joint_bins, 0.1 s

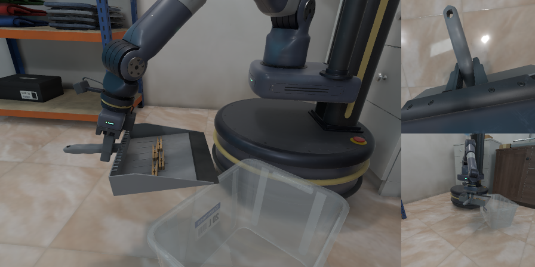R joints -45 75 54 -15 38 44, 539 428 309, 28 5 -96, 21 -98 1, 22. Torso joints 79. Camera 284 902 608, 6 -90 -44, -100 -8 3

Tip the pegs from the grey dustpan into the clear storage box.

122 125 132 119 131 155 0 128
